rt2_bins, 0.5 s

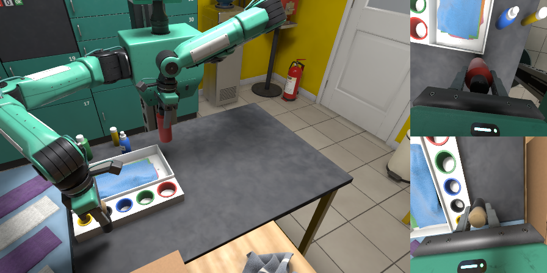R 665 -397 115, 1 17 -99, 100 0 0, 31. L 392 -130 157, 0 -17 -98, -100 0 0, 48. Base. Camera 1124 -344 667, -70 37 -61, 46 89 1

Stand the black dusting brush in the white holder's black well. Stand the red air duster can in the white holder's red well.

0 101 127 131 128 128 128 193 207 101 129 128 128 128 152 128 128 128
